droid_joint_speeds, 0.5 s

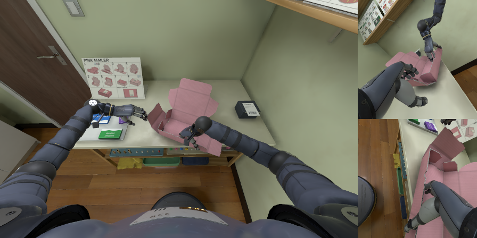R joints 38 29 -63 105 42 -77 13, 435 -60 823, -18 -22 -96, 63 73 -28, 96, tips 15 -12 123, 21 105 124, 5 111 126, -12 107 122, -28 103 103. L joints 32 44 -30 77 112 -74 -81, 529 225 910, 6 -44 -90, -12 89 -44, 70, tips 15 -5 125, 21 -89 126, 4 -90 126, -12 -90 122, -28 -91 109. Torso joints 745. Base. Head 0 52. Camera 125 1 1449, 62 0 -79, 0 -100 0

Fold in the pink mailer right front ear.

[0.01, 0.14, 0.22, 0.31, 0.06, -0.15, 0.32, 0.00, 0.000, -0.039, -0.024, 0.000, 0.037, -0.024, -0.003, 0.027, -0.025, 0.000, 0.033, -0.021, -0.003, 0.034, -0.031, 0.60, -0.41, -0.53, -0.06, -0.54, -0.13, 0.43, 0.09, 0.000, 0.006, 0.000, 0.000, -0.005, 0.000, 0.000, -0.005, 0.000, 0.000, -0.006, 0.000, -0.003, -0.008, -0.005, 0.001, 0.000, 0.000, 0.000, 0.00, 0.00]
